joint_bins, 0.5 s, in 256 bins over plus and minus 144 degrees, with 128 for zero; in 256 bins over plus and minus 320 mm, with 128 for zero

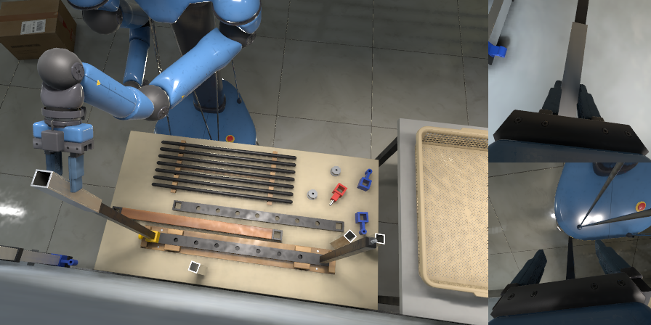R joints -5 -47 135 0 -92 0, 141 -210 587, -7 0 -100, -8 100 0, 94. L joints -32 90 74 -28 -111 9, 674 -40 1341, 82 1 -57, -1 100 0, 32. Torso joints 470. Base. Camera 816 352 2010, -33 -6 -94, -14 99 -2

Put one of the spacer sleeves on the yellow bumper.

128 128 128 128 128 128 255 128 119 137 128 128 128 0 128 128 128 128
